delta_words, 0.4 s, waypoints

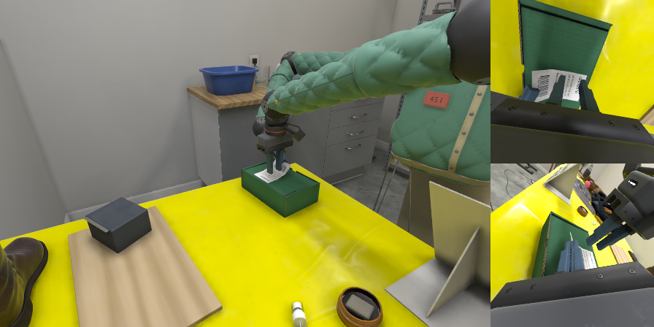R 127 406 857, 29 27 -92, -54 -74 -39, 0. L 89 399 783, 0 100 0, -81 0 -58, 27. Base. Camera 1267, -1 44 90, 100 1 0

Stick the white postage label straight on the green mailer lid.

R right 1 down 2 away 1 tipaway 0 close 1 L left 19 down 26 away 29 tipaway 0 B500500500
